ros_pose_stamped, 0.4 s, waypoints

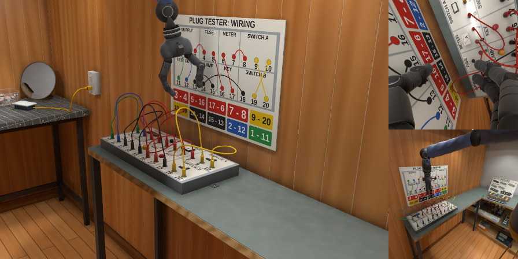R 916 101 261, 23 -7 -97, -93 28 -24, 79, tips 0 -52 177, 15 50 178, -15 50 178. Base. Camera 244 -1148 546, 47 83 -30, 87 -49 1
pose: {position: {x: 0.9164, y: 0.1013, z: 0.2608}, orientation: {x: -0.593, y: 0.796, z: -0.097, w: 0.074}}
gripper: {position: 0.0792}
thumb: {thumb_x: 0.0000, thumb_y: -0.0516, thumb_z: 0.1765}
index: {index_x: 0.0152, index_y: 0.0502, index_z: 0.1778}
middle: {middle_x: -0.0152, middle_y: 0.0501, middle_z: 0.1780}
base: {forward: 0.0000, left: 0.0000, turn_left: 0.000}

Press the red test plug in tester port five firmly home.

pose: {position: {x: 0.9207, y: 0.0974, z: 0.1652}, orientation: {x: -0.600, y: 0.799, z: -0.035, w: 0.026}}
gripper: {position: 0.0790}
thumb: {thumb_x: 0.0000, thumb_y: -0.0516, thumb_z: 0.1766}
base: {forward: -0.0001, left: 0.0000, turn_left: 0.000}
